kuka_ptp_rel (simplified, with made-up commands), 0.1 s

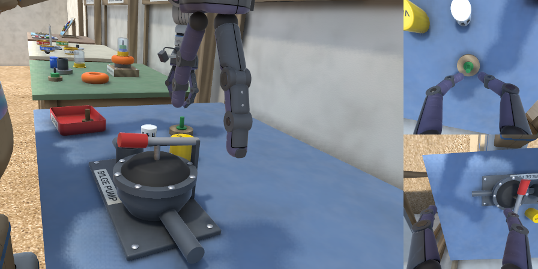R joints 150 28 -117 113 -73 46 80, 335 -227 221, 0 0 -100, 0 100 0, 126, tips 0 -74 146, 0 74 147. L joints 121 16 -133 64 -71 39 70, 501 283 98, -2 0 -100, -44 90 1, 26, tips 0 22 146, 0 -21 146. Torso joints 414. Base. Camera 210 -495 305, 40 85 -34, 91 -39 10

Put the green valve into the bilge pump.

L: PTP_REL {A1 -0.24, A2 0.01, A3 -0.05, A4 -0.17, A5 0.14, A6 -0.10, A7 -0.07}
L: GRIP(25.6)
